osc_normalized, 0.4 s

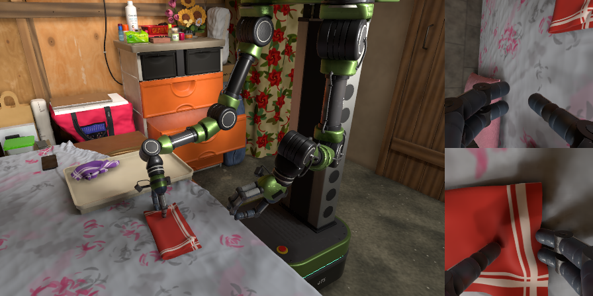R 590 -80 489, 1 8 -100, -6 -100 -8, 38, tips 0 -28 145, 12 26 147, -12 27 147. L 500 304 692, 83 -23 -51, -53 -1 -85, 20, tips 0 19 145, 12 -18 146, -12 -18 146. Base. Camera 876 875 1192, -46 -79 -41, -86 51 0

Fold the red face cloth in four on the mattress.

[0.003, 0.025, 0.000, 0.050, -0.001, -0.004, 0.61, 0.000, 0.023, 0.001, 0.000, -0.024, 0.000, 0.000, -0.014, 0.000, 0.000, 0.000, 0.000, 0.000, 0.000, 0.000, 0.68, 0.000, 0.000, 0.000, 0.000, 0.000, 0.000, 0.000, 0.000, 0.000, 0.000, 0.000, 0.000]
